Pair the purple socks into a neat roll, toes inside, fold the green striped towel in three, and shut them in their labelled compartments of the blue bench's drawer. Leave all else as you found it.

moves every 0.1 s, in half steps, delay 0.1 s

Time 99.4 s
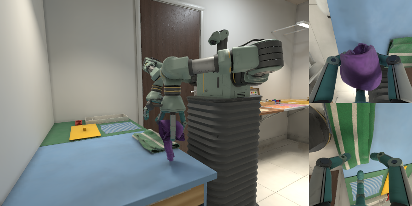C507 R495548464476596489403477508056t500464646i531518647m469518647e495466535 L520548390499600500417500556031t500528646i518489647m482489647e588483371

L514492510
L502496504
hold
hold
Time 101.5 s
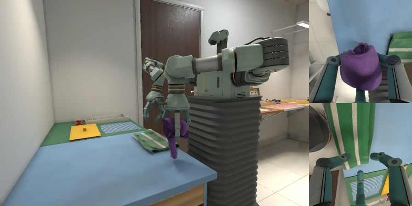C507 R495548464476597489403477508056t500464646i531518647m469518647e495466535 L522548392500600500417500556031t500528646i518489647m482489647e590483371

B493501500
B492501500
B491501500
B491502500
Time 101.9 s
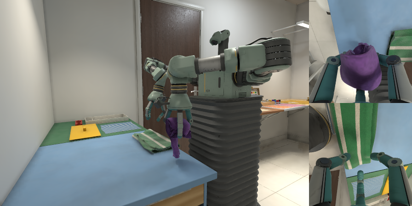C507 R498548465476596489403477508056t500464646i531518647m469518647e499466536 L525548393500600500417500556031t500528646i518489647m482489647e593483372

B490502500
B490502500
B490501500
B490501500
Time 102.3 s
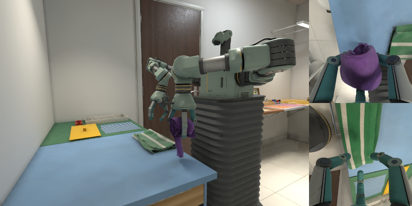C507 R502548467476596489403477508056t500464646i531518647m469518647e503466538 L529548394500600500417500556031t500528646i518489647m482489647e597483373

B490501500
B491501500
B492501500
B493501500
